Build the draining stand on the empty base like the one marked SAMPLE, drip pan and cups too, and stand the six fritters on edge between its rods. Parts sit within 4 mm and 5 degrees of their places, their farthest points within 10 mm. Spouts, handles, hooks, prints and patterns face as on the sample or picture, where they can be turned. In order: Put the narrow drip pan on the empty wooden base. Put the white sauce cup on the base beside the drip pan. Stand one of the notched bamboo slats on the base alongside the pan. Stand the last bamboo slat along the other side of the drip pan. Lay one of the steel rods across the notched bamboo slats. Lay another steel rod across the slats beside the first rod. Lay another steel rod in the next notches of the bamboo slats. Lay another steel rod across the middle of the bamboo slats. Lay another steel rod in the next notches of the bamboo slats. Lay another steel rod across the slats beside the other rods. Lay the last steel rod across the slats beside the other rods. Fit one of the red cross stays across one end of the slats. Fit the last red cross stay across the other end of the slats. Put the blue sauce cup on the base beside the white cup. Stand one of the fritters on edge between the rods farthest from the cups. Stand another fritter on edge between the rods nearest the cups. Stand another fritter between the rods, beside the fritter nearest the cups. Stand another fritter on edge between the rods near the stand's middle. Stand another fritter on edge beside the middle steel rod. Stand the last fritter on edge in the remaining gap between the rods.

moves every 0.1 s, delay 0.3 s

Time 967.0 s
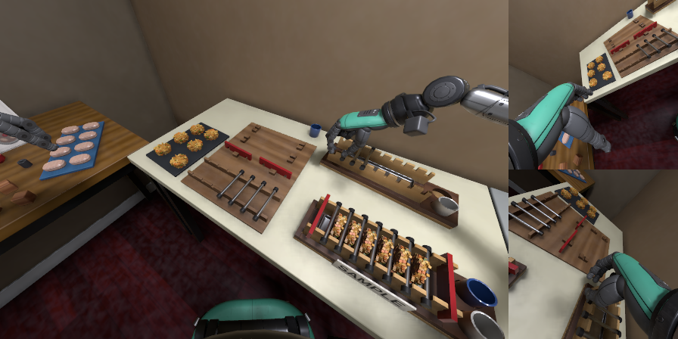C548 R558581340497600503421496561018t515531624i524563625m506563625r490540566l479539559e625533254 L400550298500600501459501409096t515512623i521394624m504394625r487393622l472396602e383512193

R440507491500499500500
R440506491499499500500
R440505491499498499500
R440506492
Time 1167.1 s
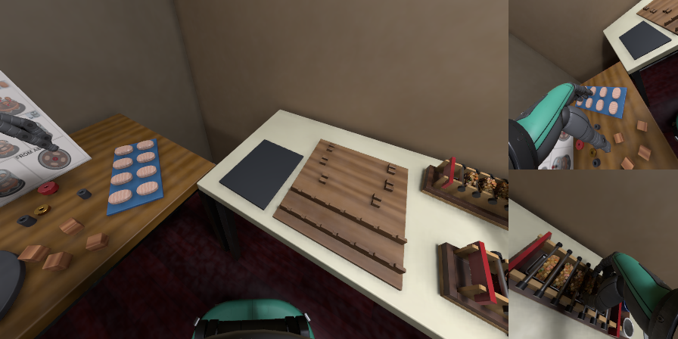C548 R668586309500600499564500577022t515521624i515573625m506543574r491540566l478539559e627530210 L400550298500600501459501409096t515512623i521394624m504394625r487393622l472396602e382512194

Rt500502500i500498500r500500498
Rl501500499
Ri500498500m500500499
Rt500502500
R499500499i500497500
Rt500503500
R499500498
R499500498
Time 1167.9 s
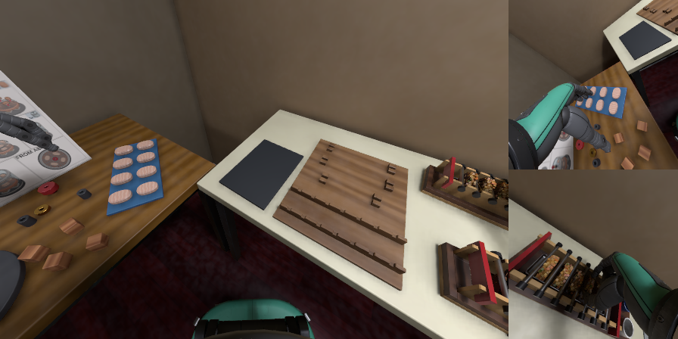C548 R668586309500600499564500577021t515522624i515571625m506543570r490541563l479539557e627530210 L400550298500600501459501409096t515512623i521394624m504394625r487393622l472396602e382512194

hold
Rt500501500i500498500
Ri500499500m500500501
Rt500499500r500500501l500500501
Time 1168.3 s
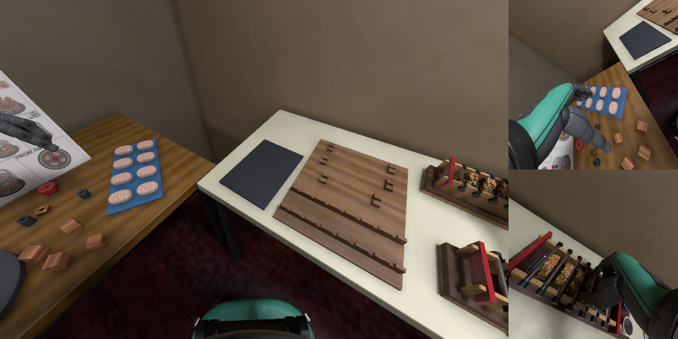C548 R668585309500600500564500577019t515523624i515571626m506543570r490541563l479539557e627530209 L400550298500600501459501409096t515512623i521394624m504394625r487393622l472396602e383512194

Rm500500502
Rt500500499m500500501
Rt500501500i500500501m500500499r500500499l500500499
Rt500499500i500501500
Ri500502500
Rt500497500i500502499
Rt500496500i500503500
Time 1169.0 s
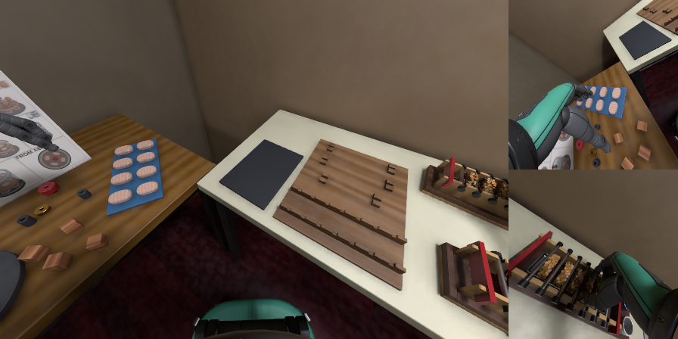C548 R668585308500600499564500577020t515523624i515572626m506543571r490540563l478539557e627530209 L400550298500600501459501409096t515512623i521394624m504394625r487393622l472396602e383512194

Rt500494500i500506499m500500502r500500501l501500501
Ri500504500m500500503r500500502l500500502
hold
Rt500499500m500501502r500500502l500500502
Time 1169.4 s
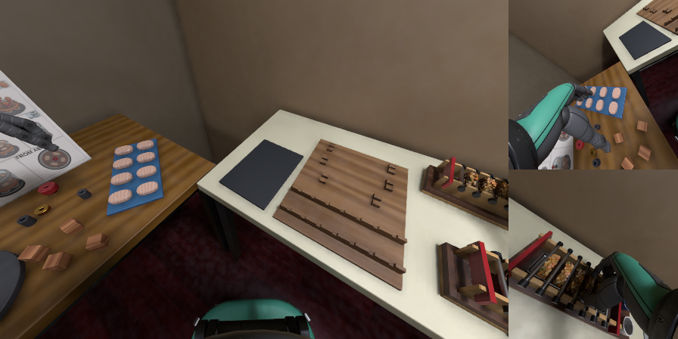C548 R668586308500600499564500577023t515521624i515574626m506543570r490540563l478539557e627530209 L400550298500600501459501409096t515512623i521394624m504394625r487393622l472396602e382512194

hold
Rr500500501
Rr500500501
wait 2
R500499500t501497500i500502500
R500497500
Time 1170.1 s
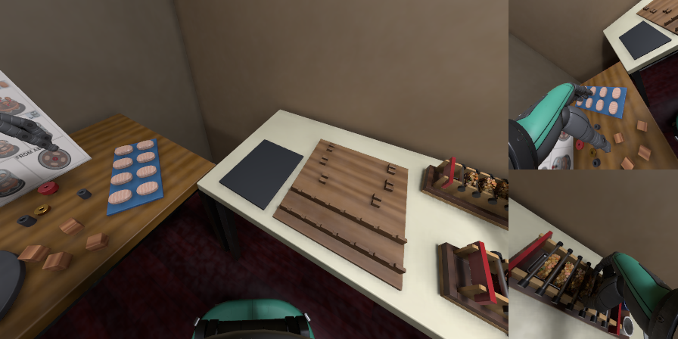C548 R668586308500600499564500577030t515516624i515578626m506544574r490540566l478539559e627530209 L400550298500600501459501409096t515512623i521394624m504394625r487393622l472396602e382512194

R500490500t500498500i500502500
R501483499
R507479494
R516480487
R525488480
R529497478
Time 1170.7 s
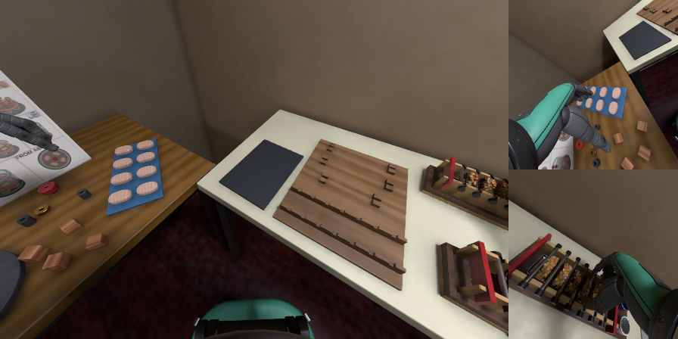C548 R668581308500600499564500577034t515514624i515580626m506544574r490540566l478539559e627530208 L400550298500600501459501409096t515512623i521394624m504394625r487393622l472396602e382512193

R522507483
R512511491
R504509497
hold
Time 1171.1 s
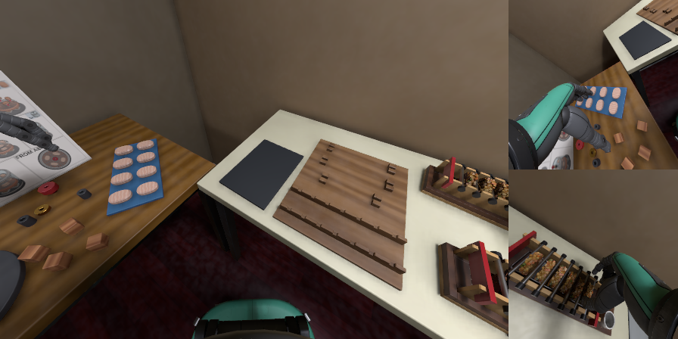C548 R676577302500600499564500577034t515514624i515580626m506544574r490540566l478539559e626530206 L400550298500600501459501409096t515512623i521394624m504394625r487393622l472396602e383512194

hold
hold
R500506500
R501512501
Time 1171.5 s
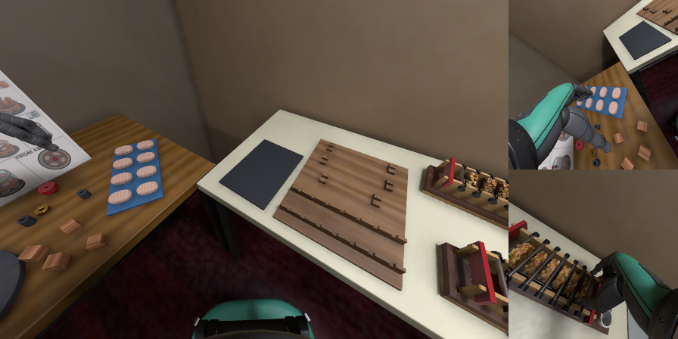C548 R679580299500600499564500577034t515514624i515580626m506544574r490540566l478539559e626530205 L400550298500600501459501409096t515512623i521394624m504394625r487393622l472396602e382512193

R501514501
R500512501
hold
hold
